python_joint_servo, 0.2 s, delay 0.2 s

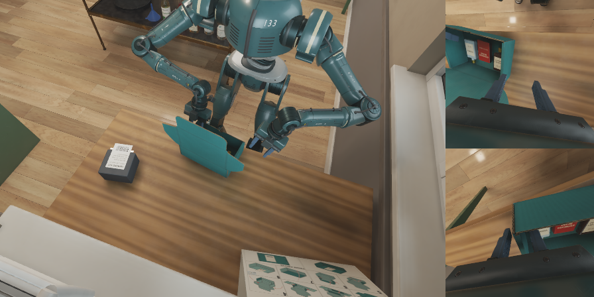R joints 59 38 -94 120 38 -82 89, 386 -115 794, 34 -2 -94, 4 100 0, 36. L joints 52 57 -57 118 75 -82 50, 418 194 905, 13 -26 -96, 9 96 -25, 55. Torso joints 395. Base. Camera 926 245 1722, -47 -19 -86, -44 90 4
right.servo_j([1.033, 0.666, -1.635, 2.086, 0.656, -1.436, 1.559])
right.gripper.move(0.036)
left.servo_j([0.901, 0.988, -0.993, 2.061, 1.310, -1.434, 0.869])
left.gripper.move(0.055)
torso.move(0.395)
base.move(0.000, 0.000, 0.000)

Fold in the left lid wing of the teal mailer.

right.servo_j([1.033, 0.666, -1.635, 2.085, 0.656, -1.436, 1.558])
right.gripper.move(0.009)
left.servo_j([0.852, 1.012, -0.920, 1.911, 1.506, -1.321, 0.660])
left.gripper.move(0.016)
